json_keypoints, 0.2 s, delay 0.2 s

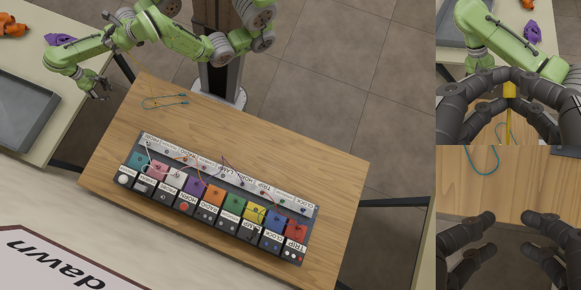R 433 -348 172, -6 34 -94, 98 18 0, 24, tips 18 -20 147, 18 20 147, -18 20 147, -18 -20 147. L 341 -215 501, 5 -78 -62, -100 -7 0, 0, tips 18 5 145, 18 -4 145, -18 -7 147, -18 10 147. Base. Camera 704 339 1237, -23 -10 -97, -40 92 0
{"right": {"points": [440.0, -388.6, 284.7, 410.9, -351.7, 172.1, 454.2, -344.0, 172.0], "thumb": [18.4, -19.8, 146.9], "index": [18.4, 20.2, 147.0], "middle": [-18.4, 20.1, 146.7], "ring": [-18.4, -20.2, 146.7]}, "left": {"points": [334.7, -120.4, 575.0, 330.6, -215.2, 500.8, 350.6, -213.9, 500.7], "thumb": [18.4, 5.2, 145.5], "index": [18.4, -4.1, 145.4], "middle": [-18.4, -7.5, 146.6], "ring": [-18.4, 10.2, 146.8]}, "base": [0.0, 0.0, 0.000]}

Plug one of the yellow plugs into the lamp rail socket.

{"right": {"points": [440.2, -388.5, 284.6, 411.1, -351.7, 172.0, 454.3, -344.0, 171.9], "thumb": [18.4, -20.2, 146.8], "index": [18.4, 20.3, 147.0], "middle": [-18.4, 20.2, 146.7], "ring": [-18.4, -20.1, 146.7]}, "left": {"points": [333.6, -120.6, 583.5, 331.9, -215.6, 509.6, 351.8, -213.9, 509.6], "thumb": [18.4, -19.2, 130.1], "index": [18.4, 30.3, 120.0], "middle": [-18.4, 30.0, 120.1], "ring": [-18.4, -27.3, 121.3]}, "base": [-0.1, 0.0, 0.000]}
